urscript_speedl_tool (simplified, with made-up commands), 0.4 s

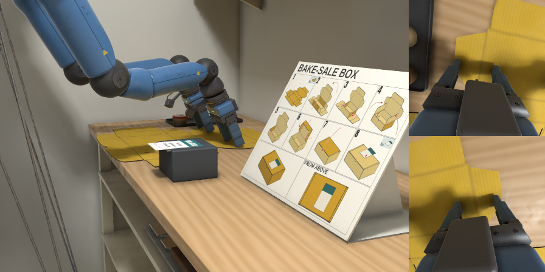R 83 317 1508, 37 92 14, 35 0 -94, 75. L -1 317 1731, 37 92 14, 36 0 -93, 75. Base. Camera 1196, 0 20 98, 100 1 0

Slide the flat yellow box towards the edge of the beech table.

right: speedl(in_tool([0.009, -0.002, -0.048, 0.00, 0.00, 0.00]), a=5)
right: rq_move(52)
left: speedl(in_tool([0.011, -0.003, -0.048, 0.00, 0.00, 0.00]), a=5)
left: rq_move(51)
set_base([-0.001, 0.000, 0.001])
